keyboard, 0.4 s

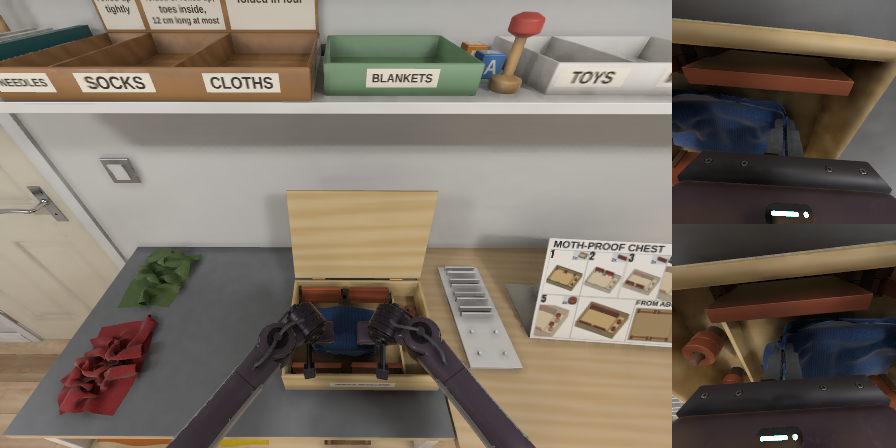R 108 748 353, 1 96 28, -100 0 1, 4. L -62 748 355, 0 96 28, -100 0 2, 3. Base. Head 0 42. Camera 1599, 0 67 74, 100 0 0

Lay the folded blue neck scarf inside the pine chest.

R> f16 s17 k1 x3 L> f15 s17 k1 x2
